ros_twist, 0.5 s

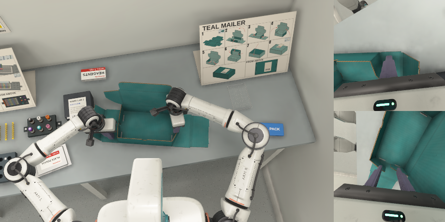R 484 -105 83, -1 0 -100, 99 13 -1, 55. L 467 173 17, 1 -17 -99, 7 98 -17, 0. Base. Camera -2 -46 1427, 38 -2 -93, -6 -100 0

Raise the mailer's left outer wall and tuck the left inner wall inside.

right_twist: {linear: {x: 0.000, y: 0.000, z: 0.000}, angular: {x: 0.00, y: 0.00, z: 0.00}}
right_gripper: {position: 0.055}
left_twist: {linear: {x: -0.099, y: -0.029, z: 0.000}, angular: {x: 0.01, y: 0.00, z: 0.36}}
left_gripper: {position: 0.000}
cmd_vel: {linear: {x: 0.000, y: 0.000}, angular: {z: 0.000}}
